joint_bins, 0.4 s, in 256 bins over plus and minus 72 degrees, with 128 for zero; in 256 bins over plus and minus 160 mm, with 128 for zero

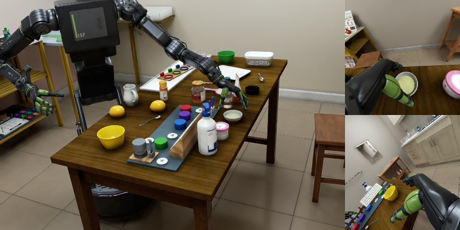R joints -36 52 0 124 -17 0 139, 377 -225 913, 41 87 -26, 90 -43 -1, 96, tips 15 -12 123, 21 106 124, 4 106 125, -13 107 122, -28 104 102. L joints 35 35 -14 58 12 -55 76, 623 505 807, 38 -17 -91, -39 -92 1, 96, tips 15 11 124, 21 -103 125, 4 -104 125, -13 -105 122, -28 -103 103. Torso joints 439. Base. Camera 1904 -155 1514, -86 25 -45, 32 94 -9

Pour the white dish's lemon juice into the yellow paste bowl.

128 128 128 128 128 128 128 255 128 128 128 128 128 128 128 128 128 128 128 128 128 128 128 128 125 127 119 126 136 128 255 128 128 128 128 128 128 128 128 128 128 128 128 128 128 128 128 128 128 128
